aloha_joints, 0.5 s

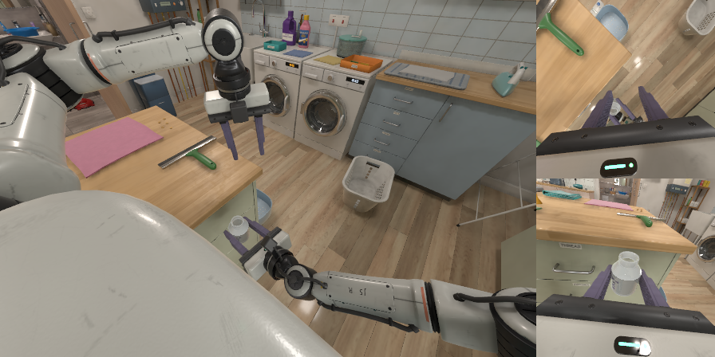R joints 69 -8 -125 86 -39 -26 -61, 308 305 106, 14 92 -36, 99 -15 0, 59. L joints 110 72 -97 114 96 -93 91, 421 343 310, 13 0 -99, 75 -66 9, 60. Torso joints 367. Base. Head 38 46. Camera 133 50 627, 55 43 -72, 62 -79 0
[1.924, 1.255, -1.694, 1.996, 1.672, -1.627, 1.590, 0.47, 1.204, -0.147, -2.189, 1.506, -0.684, -0.451, -1.068, 0.46, 0.367, 0.000, 0.000, 0.000, 0.664, 0.801]

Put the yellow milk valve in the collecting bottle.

[1.923, 1.252, -1.694, 1.995, 1.672, -1.627, 1.592, 0.47, 1.204, -0.144, -2.188, 1.509, -0.685, -0.451, -1.068, 0.38, 0.367, 0.012, 0.000, -0.131, 0.664, 0.801]
